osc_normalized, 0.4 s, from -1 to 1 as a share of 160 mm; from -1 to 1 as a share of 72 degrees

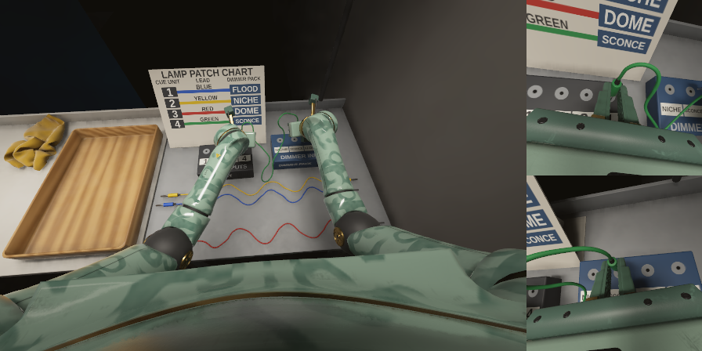R 622 -173 133, 70 8 -71, 12 -99 1, 12. L 589 37 134, 70 -7 -71, -10 -99 0, 12. Base. Head -4 59. Camera 100 -5 676, 51 -4 -86, -7 -100 0

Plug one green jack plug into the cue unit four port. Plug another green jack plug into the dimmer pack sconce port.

[0.000, 0.000, 0.000, 0.000, 0.000, 0.000, 1.00, -0.001, -0.003, -0.001, 0.000, 0.000, 0.000, 1.00, 0.000, 0.000, 0.000, 0.000, 0.000]
